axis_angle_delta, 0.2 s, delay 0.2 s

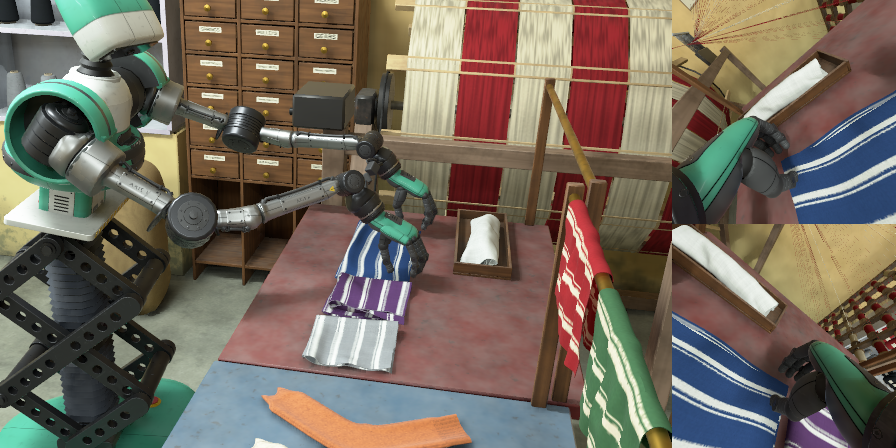R 726 -100 829, 9 -1 -100, 99 -14 9, 35, tips 15 22 124, 21 72 125, 4 72 125, -12 73 122, -27 75 110. L 763 142 832, 8 -1 -100, -99 14 -8, 35, tips 15 -22 124, 21 -72 125, 4 -72 125, -12 -73 122, -28 -75 109. Base. Camera 626 -1509 1513, -3 92 -39, 100 5 3

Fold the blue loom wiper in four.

right position: 0.2 0.5 2.2; rotation: 0.02 0.06 1.00 4.3; gripper: 4.0; thumb: 0.0 -0.2 0.0; index: 0.0 0.2 0.0; middle: 0.0 0.2 0.0; ring: 0.0 0.2 0.0; little: 0.0 0.3 0.0
left position: 0.3 0.0 2.1; rotation: -0.02 -0.05 -1.00 4.6; gripper: 4.0; thumb: 0.0 0.3 0.0; index: 0.0 -0.2 0.0; middle: 0.0 -0.2 0.0; ring: 0.0 -0.2 0.0; little: 0.0 -0.2 0.0
